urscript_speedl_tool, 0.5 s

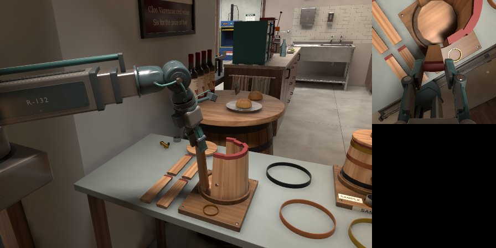R 29 339 710, 25 95 17, 56 0 -83, 35. Base. Camera 557, -1 36 93, 100 2 0

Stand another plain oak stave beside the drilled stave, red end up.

speedl(in_tool([-0.001, 0.017, 0.024, 0.00, 0.00, 0.00]), a=5)
rq_move(186)
set_base([0.000, 0.000, 0.000])
